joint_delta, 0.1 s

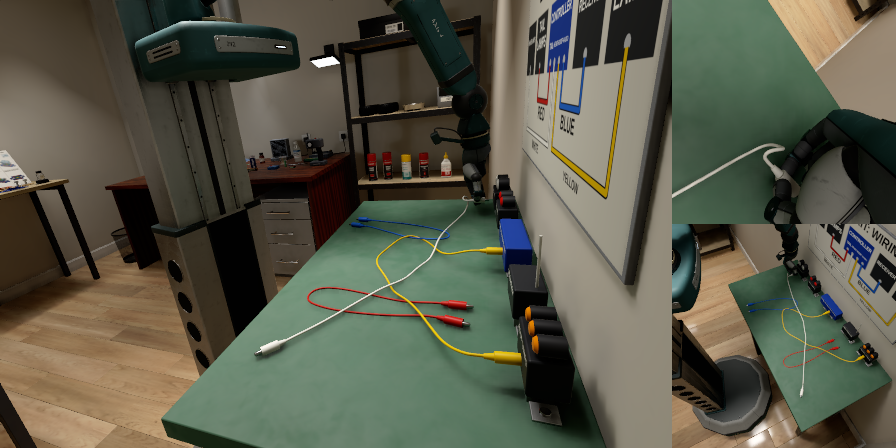R joints -38 85 67 19 -73, 512 319 27, 31 -48 -82, -21 80 -56, 0, tips 17 38 105, 18 57 107, 7 45 62. Torso joints 936. Base. Camera 716 -506 298, -58 75 -33, 81 57 -12

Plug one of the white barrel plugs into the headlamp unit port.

R500501499500500501t502507497i502492496m500501499 B500500500
